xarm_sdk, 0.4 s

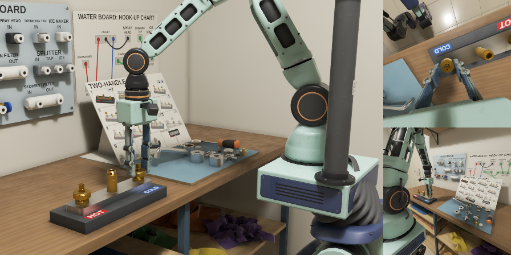R 416 235 88, 0 0 -100, 10 99 0, 40. Base. Camera -403 1182 467, 55 -81 -21, -82 -57 1
arm.set_servo_cartesian([415.9, 235.1, 88.0, 179.9, -0.2, 174.3])
arm.set_gripper_position(246)
base.move(0.0, 0.0, 0.0)

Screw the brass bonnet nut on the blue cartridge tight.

arm.set_servo_cartesian([415.9, 235.1, 88.1, 179.9, -0.3, 123.3])
arm.set_gripper_position(189)
base.move(-0.1, -0.2, 0.0)
